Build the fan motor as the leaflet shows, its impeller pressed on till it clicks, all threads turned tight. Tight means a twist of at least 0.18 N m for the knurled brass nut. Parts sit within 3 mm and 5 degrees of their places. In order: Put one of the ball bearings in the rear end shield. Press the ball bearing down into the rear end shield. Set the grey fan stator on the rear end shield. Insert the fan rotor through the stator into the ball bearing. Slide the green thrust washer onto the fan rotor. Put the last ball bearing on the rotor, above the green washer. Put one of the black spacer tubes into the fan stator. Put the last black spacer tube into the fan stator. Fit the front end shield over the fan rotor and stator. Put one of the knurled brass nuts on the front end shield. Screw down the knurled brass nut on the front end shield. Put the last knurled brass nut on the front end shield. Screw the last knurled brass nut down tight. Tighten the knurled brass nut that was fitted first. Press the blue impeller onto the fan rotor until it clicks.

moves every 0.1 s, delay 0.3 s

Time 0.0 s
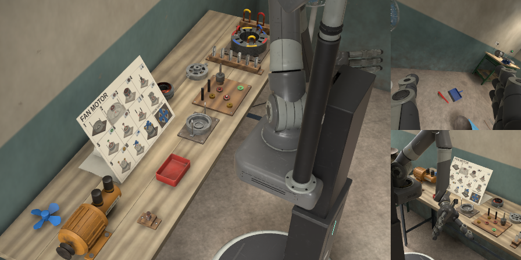C543 R656790665583519553556463426152t500408676i530590678m500590678r470590678e567685614

hold
B500500503
B500500510
B500500520
R499500500 B500500529
B500500538
B500500547
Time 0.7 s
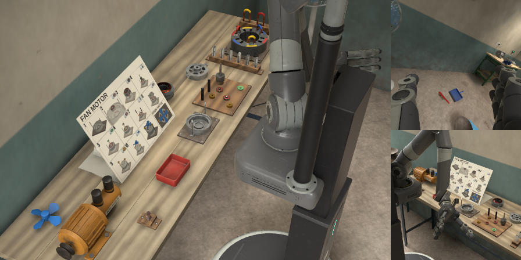C543 R653790667581519555558463428152t500408676i530590678m500590678r470590678e565685613

R499500500 B500500555
B500500562
B500500567
B500500572
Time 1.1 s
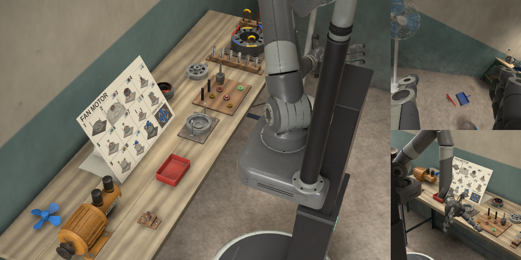C543 R634791675573519566568463436152t500408676i530590678m500590678r470590678e555685610

R499499500 B500500576
B500500579
R500500500 B500500579
B500500579
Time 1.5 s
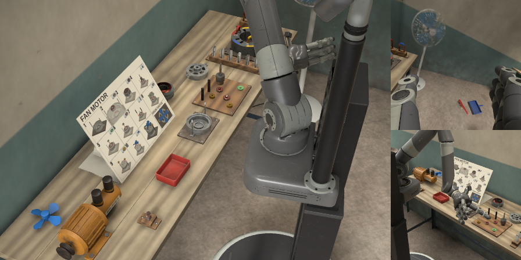C543 R604790683557519580580463453152t500408676i530590678m500590678r470590678e541685602

B500500579
B500500577
B500500574
B500500569
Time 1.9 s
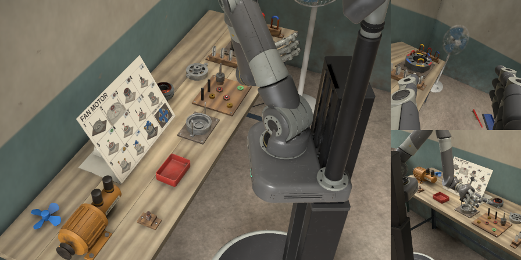C543 R569790683536519591589463473152t500408676i530590678m500590678r470590678e528685590

B500500563
B500500556
B500500549
B500500541
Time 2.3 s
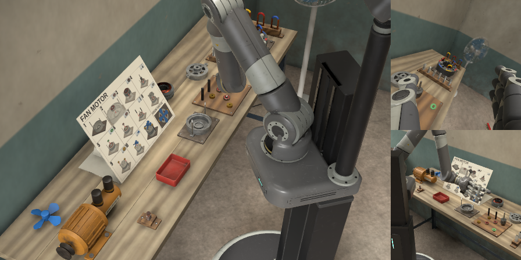C543 R543790678518519597592462490152t500408676i530590678m500590678r470590678e521685580

B500500532
R501500501 B500500522
B500500512
R501500501 B498500504
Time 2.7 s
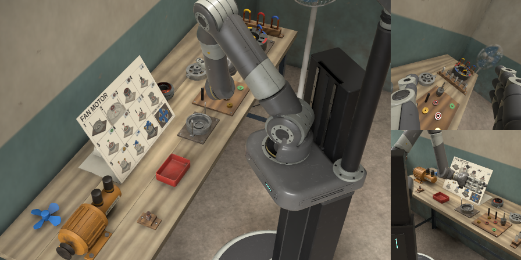C543 R523790670503519598593462504152t500408676i530590678m500590678r470590678e515685568

R501500500 B490500500
B478500499
B464500500
B453500500
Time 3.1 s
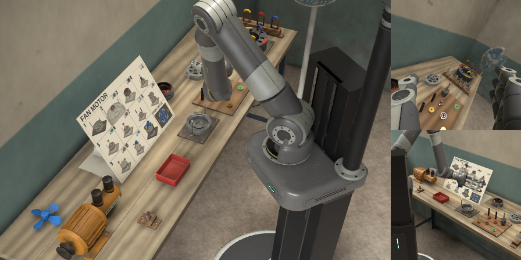C543 R520790669501519598592462507152t500408676i530590678m500590678r470590678e515685567

B446500500
B441500500
B438500500
B439500500
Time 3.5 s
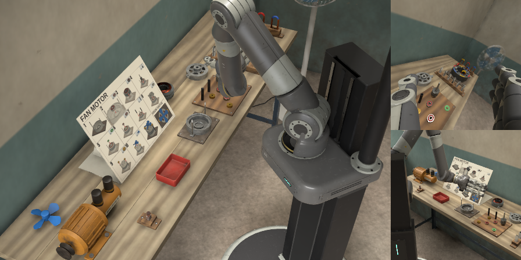C543 R539791678501519598592462507152t500408676i530590678m500590678r470590678e533685576

B444500500
B451500501
B460500501
B472500500
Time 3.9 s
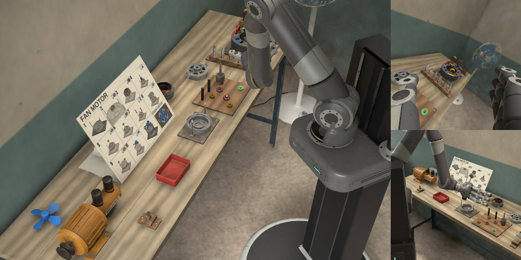C543 R563790689500519598593463507152t500408676i530590678m500590678r470590678e557685587

B485500500
hold
hold
hold
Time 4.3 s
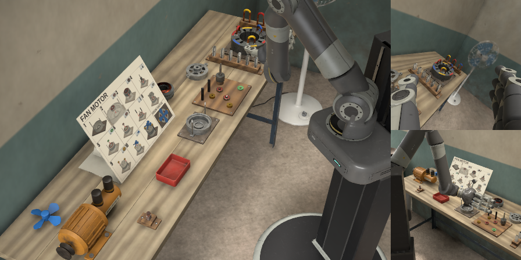C543 R575790695500519598593463507152t500408676i530590678m500590678r470590678e569685593

hold
hold
R498501500
R494504500498498501500
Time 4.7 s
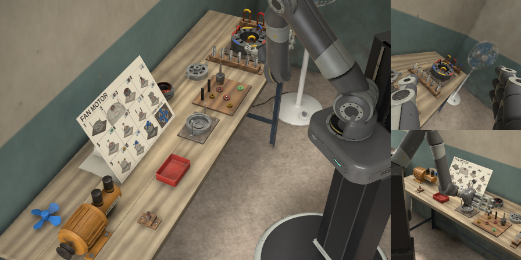C543 R574790695500519598592463507152t500408676i530590678m500590678r470590678e569685593

R488507501496496503500
R483510501495495504500
R477513501493493504500e508498508
R471515500492491505500e512496510
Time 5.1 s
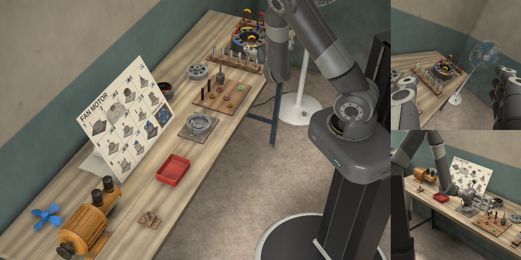C543 R571792695497522598593465511152t500408676i530590678m500590678r470590678e569685593

R468515499490490506500e512496510
R464515496489489506500e513495509
R461515494489488506500e514495510
R461513493489487505500e516496510
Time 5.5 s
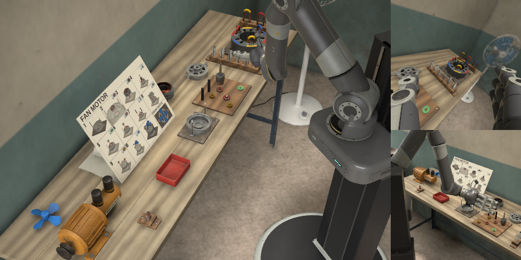C543 R559799695484532593593474525152t500408676i530590678m500590678r470590678e572684597

R462510492489487504500e517494510
R463506490489487504500e517494509
R465504489490487503500e517494509
R469502489491487502500e516495508
